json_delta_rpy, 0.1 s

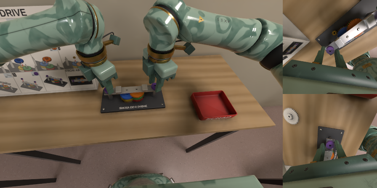R 460 -78 85, 0 1 -100, -92 -38 0, 33. L 459 93 89, 1 0 -100, -77 -63 0, 33. Base. Camera 201 -6 403, 57 -5 -82, -9 -100 0

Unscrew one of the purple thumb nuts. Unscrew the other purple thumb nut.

{"right": {"position": {"x": 0.6, "y": -0.1, "z": -0.1}, "rotation": {"roll": 0.1, "pitch": 0.0, "yaw": -11.7}}, "left": {"position": {"x": 0.4, "y": 0.0, "z": -2.9}, "rotation": {"roll": 0.2, "pitch": 0.0, "yaw": -11.7}}}
